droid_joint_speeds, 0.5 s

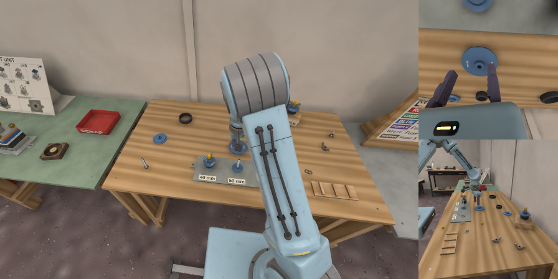R joints -38 37 -29 111 15 46 -35, 514 141 64, -1 0 -100, -26 96 0, 60. Torso joints 508. Base. Camera 17 194 652, 65 8 -76, 12 -99 0

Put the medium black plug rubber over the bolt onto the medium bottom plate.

[0.25, 0.48, -0.02, -1.05, -0.20, 0.70, -0.02, 0.17, 0.000, 0.000, 0.000, 0.000]
